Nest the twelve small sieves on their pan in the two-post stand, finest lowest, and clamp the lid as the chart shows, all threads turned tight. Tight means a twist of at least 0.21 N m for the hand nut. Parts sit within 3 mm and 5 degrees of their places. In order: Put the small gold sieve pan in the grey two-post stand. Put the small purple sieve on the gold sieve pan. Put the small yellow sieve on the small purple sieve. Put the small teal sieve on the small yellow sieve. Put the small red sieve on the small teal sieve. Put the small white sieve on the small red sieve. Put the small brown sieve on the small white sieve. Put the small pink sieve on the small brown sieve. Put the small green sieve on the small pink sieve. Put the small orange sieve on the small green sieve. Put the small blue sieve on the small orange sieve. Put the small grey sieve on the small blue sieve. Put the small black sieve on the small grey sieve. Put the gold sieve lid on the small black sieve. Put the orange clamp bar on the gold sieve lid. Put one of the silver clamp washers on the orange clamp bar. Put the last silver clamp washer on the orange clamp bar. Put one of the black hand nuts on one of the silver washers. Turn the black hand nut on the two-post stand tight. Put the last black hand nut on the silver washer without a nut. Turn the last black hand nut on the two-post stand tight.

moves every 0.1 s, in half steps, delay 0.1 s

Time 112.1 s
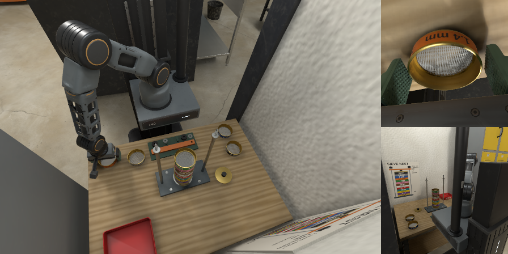C555 R417699338498599510402500482094e436571359

R500500500500500500460
hold
hold
R500500500500500500460
R500500500500500500490
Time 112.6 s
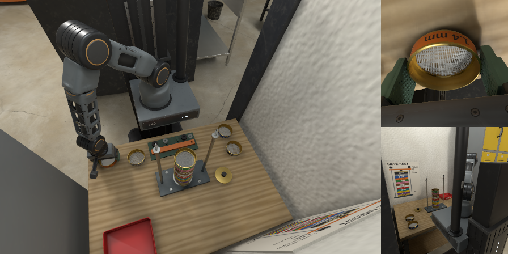C555 R417699338498599510402500482081e436571359

R500500500500500500490
R500498500500500500490
R500490500
R500476500
R500454500
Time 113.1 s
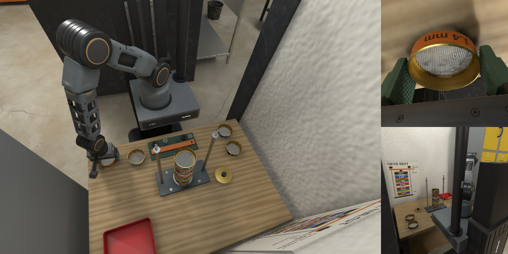C555 R417698338498599510402500482080e436571359

R500436500
R500428500
R500434500
R500458500
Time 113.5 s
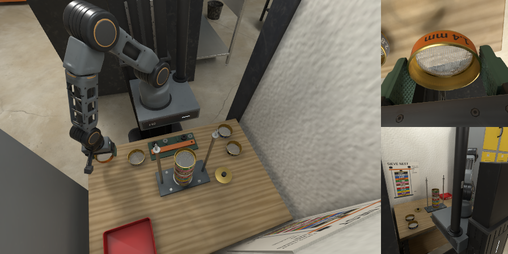C555 R417685338498599510402500482080e441563367

hold
hold
hold
R523486498
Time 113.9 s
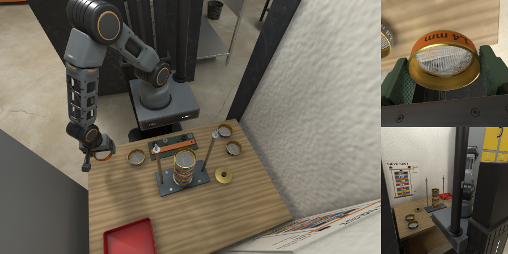C555 R417681338498599510402500482080e444560370

R547472495498498501500
R571456495498496501500
R583450495500496500500
R589446493500496500500
